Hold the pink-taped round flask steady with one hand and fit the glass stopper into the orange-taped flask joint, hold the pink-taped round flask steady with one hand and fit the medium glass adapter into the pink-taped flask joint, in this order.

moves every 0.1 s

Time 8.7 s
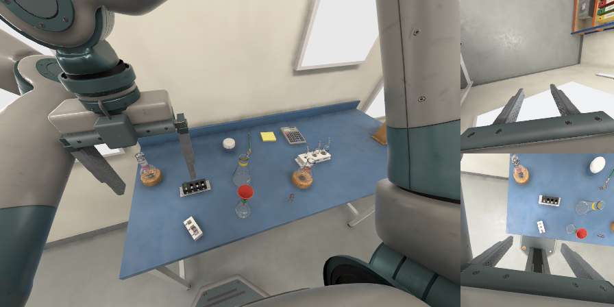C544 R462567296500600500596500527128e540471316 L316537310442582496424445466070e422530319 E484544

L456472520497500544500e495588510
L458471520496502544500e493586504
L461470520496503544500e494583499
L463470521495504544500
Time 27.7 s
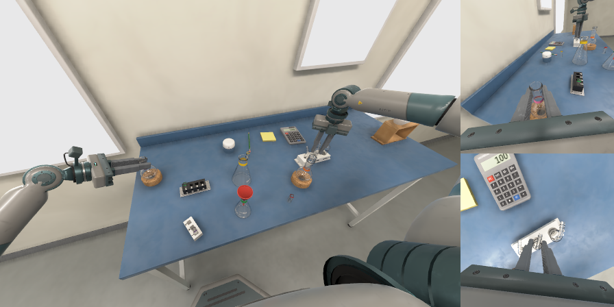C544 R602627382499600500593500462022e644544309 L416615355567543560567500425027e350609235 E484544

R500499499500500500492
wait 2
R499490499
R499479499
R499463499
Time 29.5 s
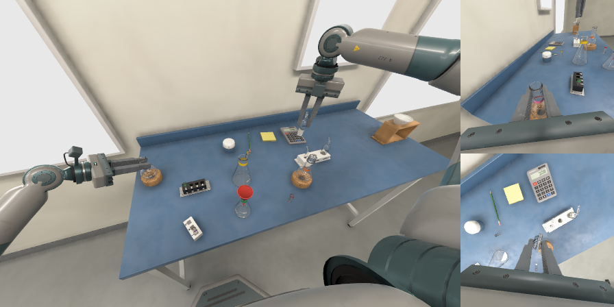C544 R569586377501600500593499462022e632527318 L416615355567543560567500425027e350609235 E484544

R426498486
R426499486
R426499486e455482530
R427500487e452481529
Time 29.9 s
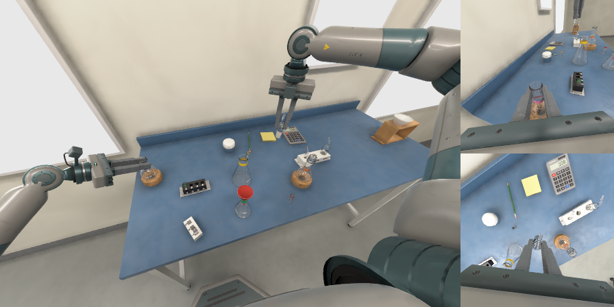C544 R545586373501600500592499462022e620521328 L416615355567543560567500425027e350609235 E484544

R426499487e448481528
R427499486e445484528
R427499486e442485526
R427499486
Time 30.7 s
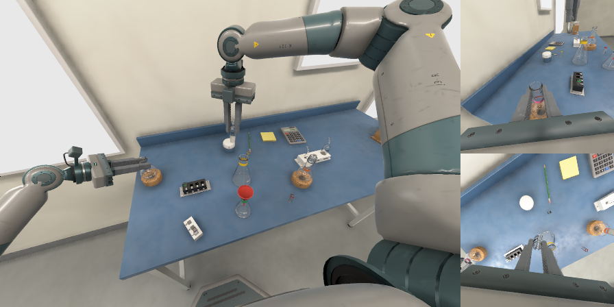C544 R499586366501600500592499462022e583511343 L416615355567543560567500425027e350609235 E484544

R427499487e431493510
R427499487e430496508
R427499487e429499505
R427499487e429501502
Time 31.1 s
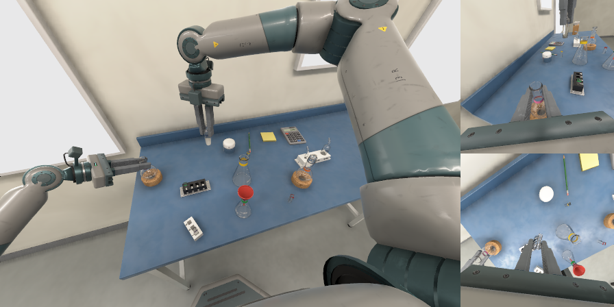C544 R475586362501600500593499462022e561509346 L416615355567543560567500425027e350609235 E484544

R428500487e428504499
R428500487e428505495
R428499487
R428499487
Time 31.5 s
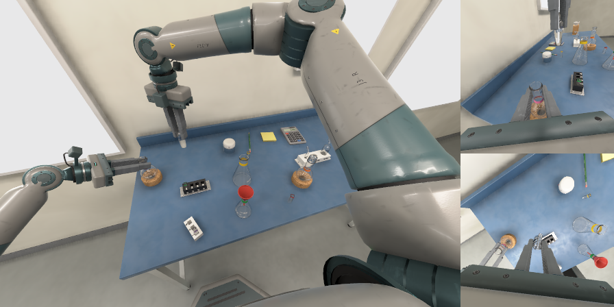C544 R452586358501600499592499462022e538510345 L416615355567543560567500425027e350609235 E484544

R428499487
R428500487
R428500487
R433503487
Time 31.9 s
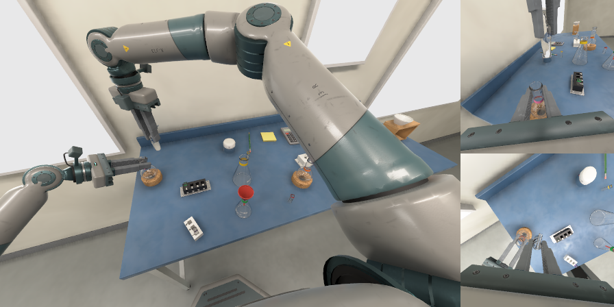C544 R429586355501600499593499462022e515514340 L416615355567543560567500425027e351609235 E484544

R440506488
R456509491
R472511494
R486509498
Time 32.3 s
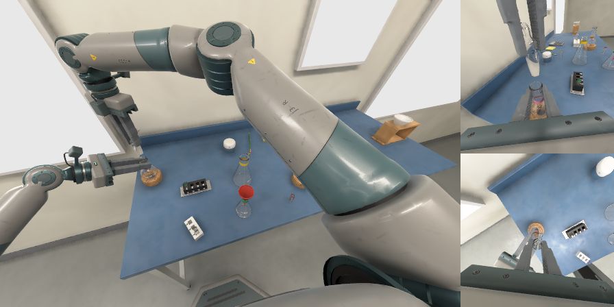C544 R415589352500600500593499462022e499519333 L417615355567543560567500425027e351609235 E484544

R494507499
hold
R500502499
hold
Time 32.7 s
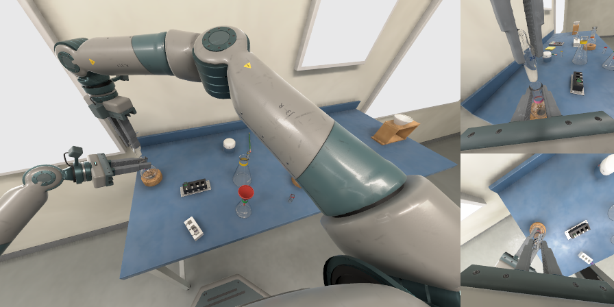C544 R413591352500600500593500462022e497521332 L417615355567543560567500425027e351609235 E484544

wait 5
R502499499
R503499499
hold
R503499499
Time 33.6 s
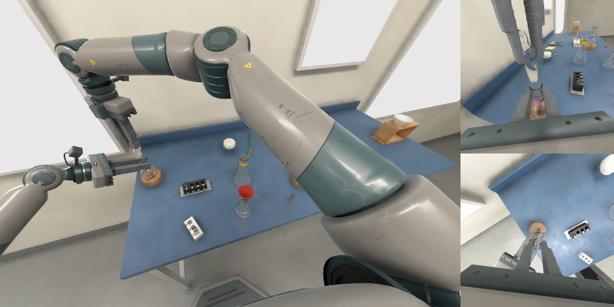C544 R414591352500600500593500462022e497521332 L417615355567543560567500425027e351609235 E484544

hold
hold
R503504499
R503510499e498504500
R503515499
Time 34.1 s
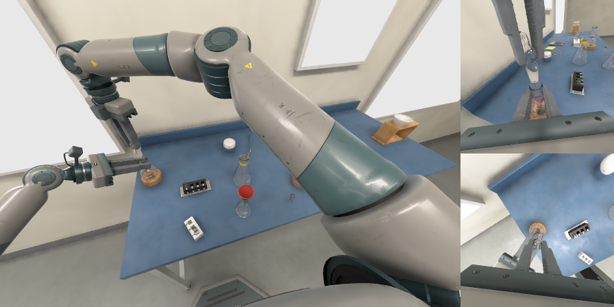C544 R414592352500600500593500462022e498521333 L416615355567543560567500425027e351609235 E484544

R502518499
R502521499
R502523499
R502523499
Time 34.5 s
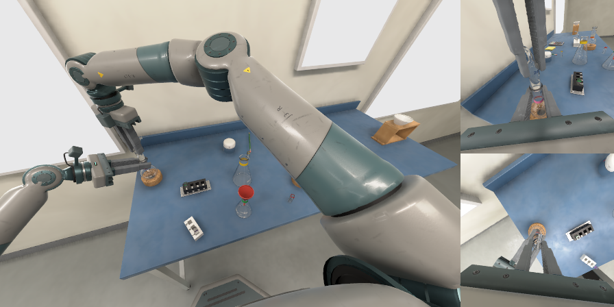C544 R414599352500600500593500462022e498524334 L417615355567543560567500425027e351609235 E484544

R502522499501501500500
R502517500501505500500
R502512500500509500500
R502509500500512499500
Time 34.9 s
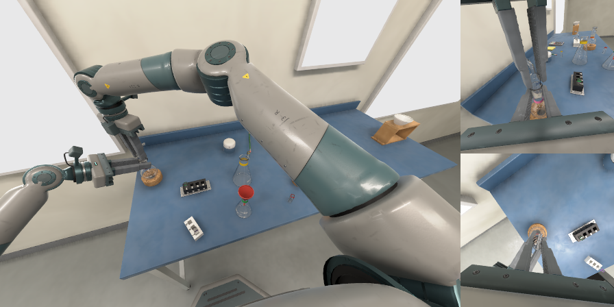C544 R414605352500600500591500458022e498527335 L417615355567543560567500425027e351609235 E484544

R502507500500512499500
R502505500501509499500
hold
hold
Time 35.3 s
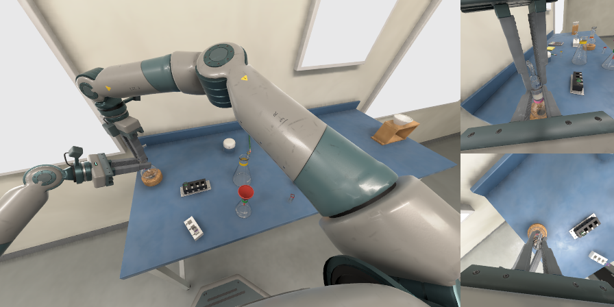C544 R414606352500600500586500450022e497527335 L417615355568543560566500425027e351609236 E484544

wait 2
R502501500
R502498500
R502497500
hold
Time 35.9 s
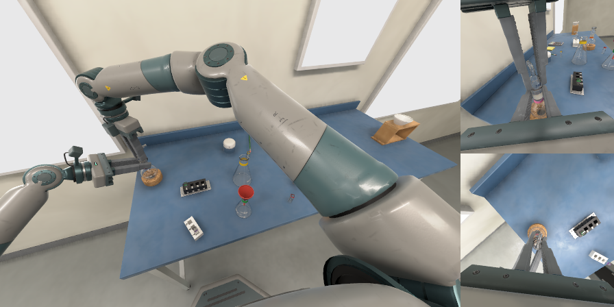C544 R414606352500600500586500449022e497527335 L417615355568543560566500425027e351609235 E484544

hold
hold
R502498499
R502500499501501500522 L501499499500499500522
hold
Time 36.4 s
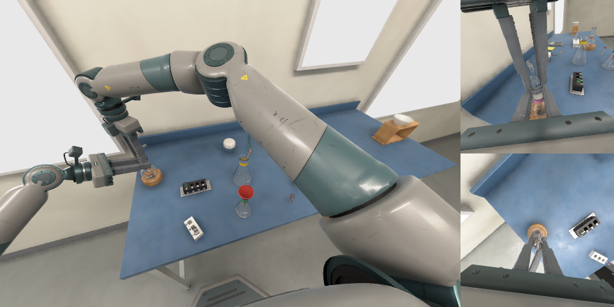C544 R414606352500600500586500449040e497527334 L417615355568543560566500425027e351609235 E484544

R502500499500501500500 L501499499
hold
R502498499500500500526 L500498498500500500532
R501491499 L496493495
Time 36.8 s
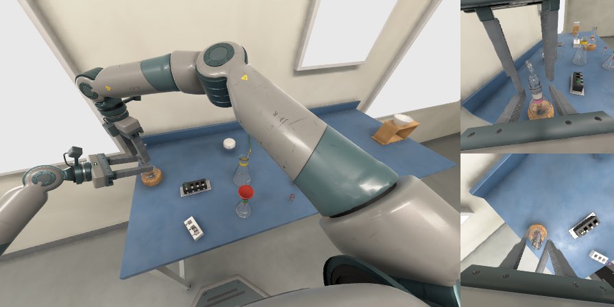C544 R414606352500600500585500448070e497527334 L417615355567543560567500426079e351609235 E484544

R501480499 L491486490
R501465499 L482476483
R502452498 L476467476
R502444498 L471462472
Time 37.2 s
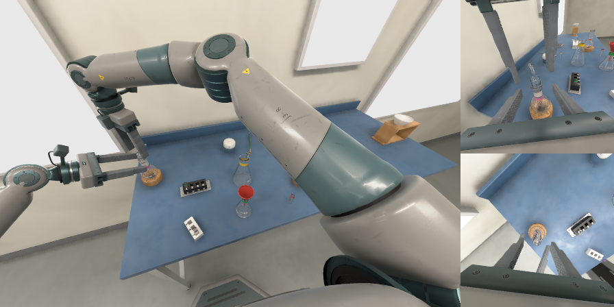C544 R414597352500600500586500448070e498523333 L412609351567543560567500426081e347604230 E484544

R502443499 L471461471
R502451499 L475467476
R502462499 L481474481
R502477499 L489483489
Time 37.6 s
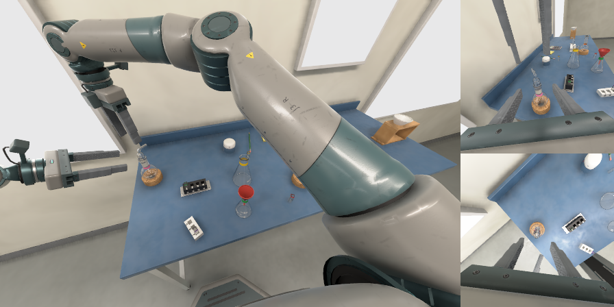C544 R414581352500600500586500448070e497516330 L403598343567543561567500426081e342596223 E484544

hold
R502495499
hold
hold
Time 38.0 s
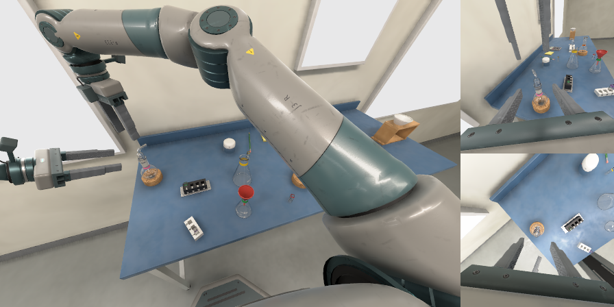C544 R414579352500600500586500448070e497515329 L401596342568542560567500425081e342594221 E484544

hold
hold
hold
hold
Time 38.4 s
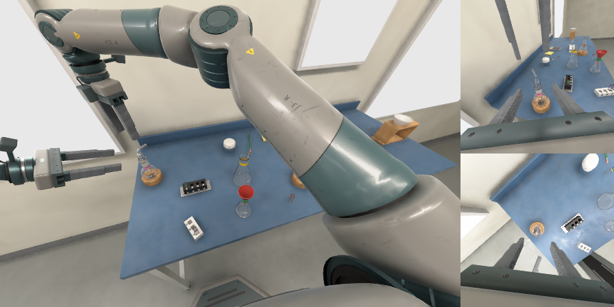C544 R414578352500600500586500448070e497515329 L401596342568542560567500425081e342594221 E484544

hold
hold
hold
hold
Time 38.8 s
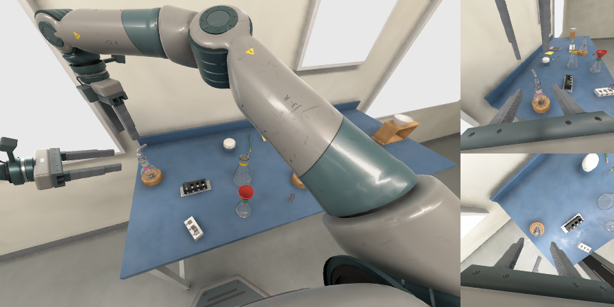C544 R414578352500600500586500448070e497515329 L401596342568542560567500425081e342594221 E484544

done
